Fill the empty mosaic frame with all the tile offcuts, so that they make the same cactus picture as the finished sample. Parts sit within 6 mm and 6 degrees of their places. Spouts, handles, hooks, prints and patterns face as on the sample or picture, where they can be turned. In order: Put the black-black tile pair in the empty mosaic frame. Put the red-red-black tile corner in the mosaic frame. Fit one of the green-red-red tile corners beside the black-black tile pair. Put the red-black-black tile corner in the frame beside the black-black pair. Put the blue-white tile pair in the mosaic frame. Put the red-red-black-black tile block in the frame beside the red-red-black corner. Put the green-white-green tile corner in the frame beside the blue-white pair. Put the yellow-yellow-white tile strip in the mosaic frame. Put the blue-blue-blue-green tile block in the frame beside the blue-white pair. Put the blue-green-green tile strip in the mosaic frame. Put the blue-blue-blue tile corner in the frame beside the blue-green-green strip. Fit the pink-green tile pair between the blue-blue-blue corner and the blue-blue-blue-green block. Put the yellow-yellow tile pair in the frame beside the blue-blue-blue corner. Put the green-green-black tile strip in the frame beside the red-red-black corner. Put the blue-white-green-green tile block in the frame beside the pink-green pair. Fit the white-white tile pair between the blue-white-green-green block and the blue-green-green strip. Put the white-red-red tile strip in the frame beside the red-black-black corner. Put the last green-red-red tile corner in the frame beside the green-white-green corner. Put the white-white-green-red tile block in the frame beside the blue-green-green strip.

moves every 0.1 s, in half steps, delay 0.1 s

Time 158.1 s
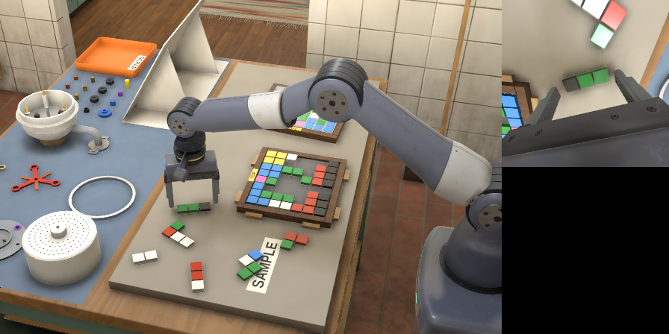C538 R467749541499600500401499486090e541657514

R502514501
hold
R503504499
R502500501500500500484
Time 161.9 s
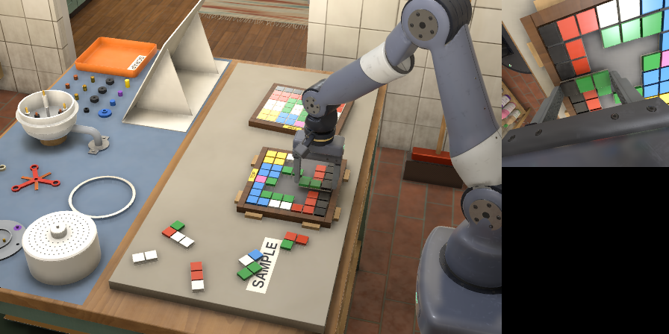C538 R538744554499600501404499527078e581622517

R501506498
R503510499
R503512499
R502512501
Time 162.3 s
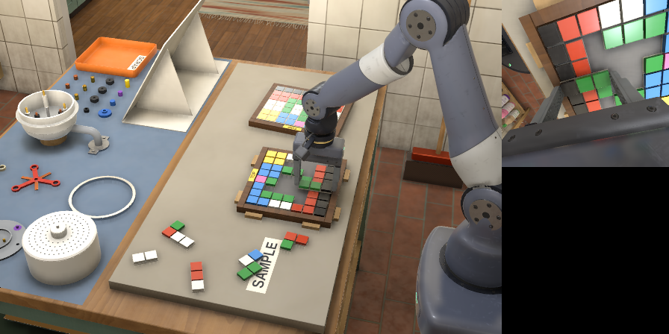C538 R539746554499600501403499526078e580623518

R500508500
R500504500
hold
hold
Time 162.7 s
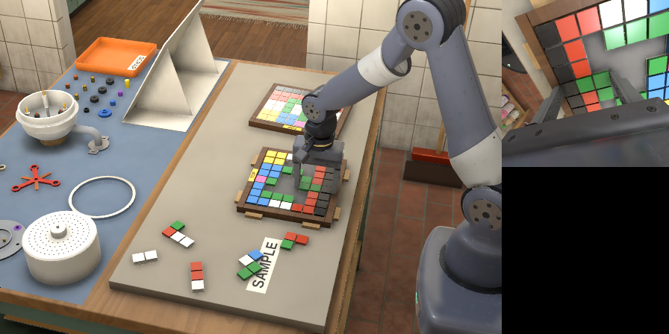C538 R538748554500600501403499526078e579624519

hold
R502498501500500500510
R502498501500500500506
hold
hold
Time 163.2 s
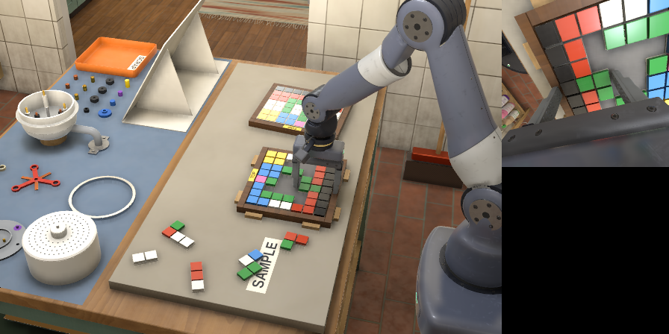C538 R539748554500600501403499526084e579624519

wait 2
R501486498
R498476495
R486478476500502500500
R472488455500506500460
R458494431500514500460
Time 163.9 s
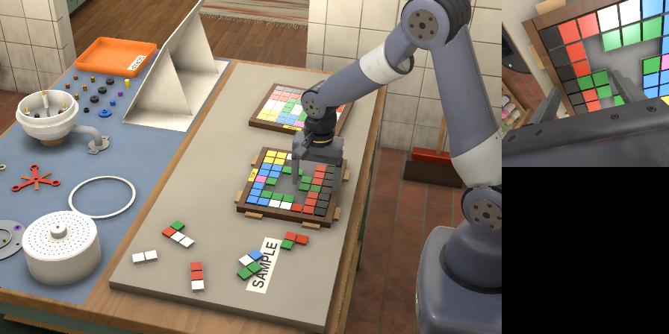C538 R537744552499600501404499527084e580622516

R450496416500520500460
R445498412500522500465
R445500412499524502500
R444500409499526502500
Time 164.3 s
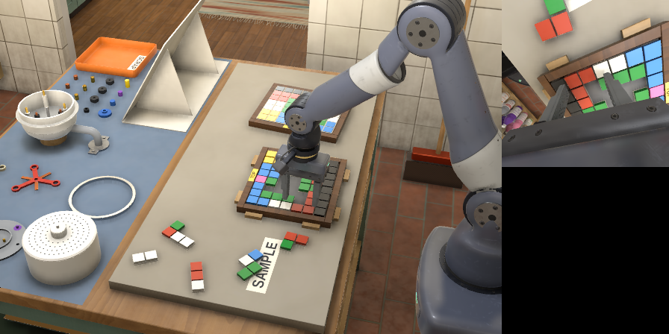C538 R525743533500600501409499541050e575622506

R445500408499526502500
R445500408498526499500
R443500411498526499500
R442500409499526502500
